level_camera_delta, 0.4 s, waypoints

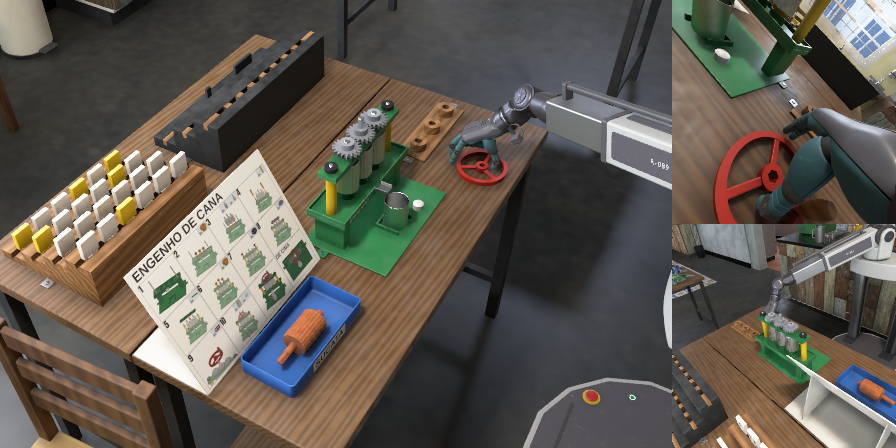R 344 1302 1537, 0 100 0, -96 0 27, 93, tips 15 -7 122, 24 101 120, 6 102 123, -9 32 78, -18 32 70. Base. Camera 1324, 0 70 71, 100 0 0

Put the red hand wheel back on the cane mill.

R501506500500500500496t500503500i500498501m500498500r500500500l501500500 B500500500
